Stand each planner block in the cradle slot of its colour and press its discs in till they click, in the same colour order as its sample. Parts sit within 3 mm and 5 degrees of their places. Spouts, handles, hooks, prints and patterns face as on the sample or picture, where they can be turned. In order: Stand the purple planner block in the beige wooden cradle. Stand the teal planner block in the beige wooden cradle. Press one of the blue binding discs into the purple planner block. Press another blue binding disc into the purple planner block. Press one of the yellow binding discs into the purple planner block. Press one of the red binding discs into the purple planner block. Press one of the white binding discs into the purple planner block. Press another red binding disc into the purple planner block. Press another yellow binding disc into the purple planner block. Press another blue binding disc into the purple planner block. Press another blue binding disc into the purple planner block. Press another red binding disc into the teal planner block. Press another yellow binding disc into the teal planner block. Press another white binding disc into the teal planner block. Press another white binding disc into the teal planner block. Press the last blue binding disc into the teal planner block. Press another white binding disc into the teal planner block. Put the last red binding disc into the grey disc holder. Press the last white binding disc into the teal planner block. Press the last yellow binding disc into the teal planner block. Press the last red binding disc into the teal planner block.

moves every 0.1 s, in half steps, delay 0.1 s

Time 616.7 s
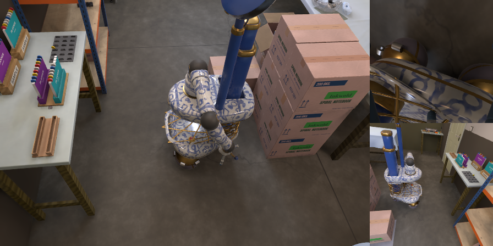C554 R593923502508590543405520476142t500403638i583548637m416549637e550794469

Rm502499500
hold
hold
R497500498m501499501
R494500494
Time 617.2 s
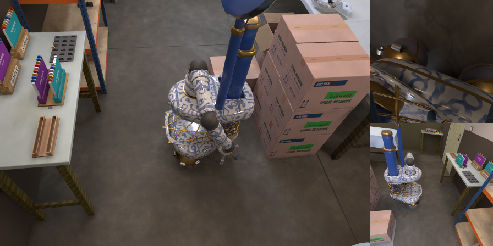C554 R593923502508590543405520476142t500403638i583548637m417548637e550795469

R492500493
R494500494m501500501
R493500496
R494500494
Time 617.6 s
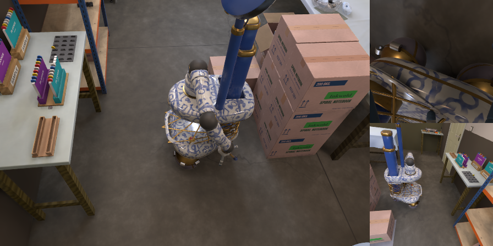C554 R592923501508590543405520476142t500403638i583548637m416548637e549794468

R495500493
R495500493m501501501
R498500492
R498500492
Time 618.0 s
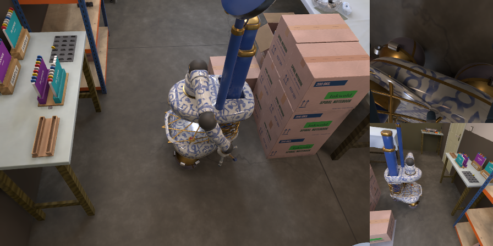C554 R591923500508590543405520476142t500403638i583548637m416548637e548794468

R498500492
R499500490
R501500491
R501498491
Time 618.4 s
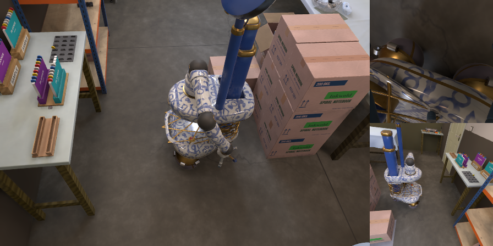C554 R591923498508590543405520476142t500403638i583548637m416549637e547795468

R501498491
R501500491m502499500
R502500492
R502500492
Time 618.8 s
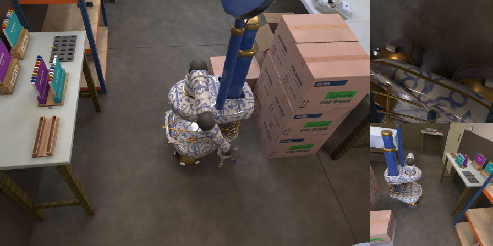C554 R591923496508590543405520476142t500403638i583548637m417548637e546795468

R501500491
R501500491
R501500491m500500501
R501500491
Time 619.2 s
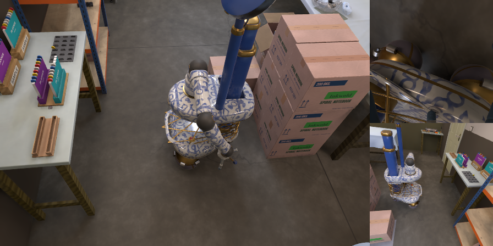C554 R591923494508590543405520476142t500403638i583548637m417548637e545795468

hold
hold
hold
hold
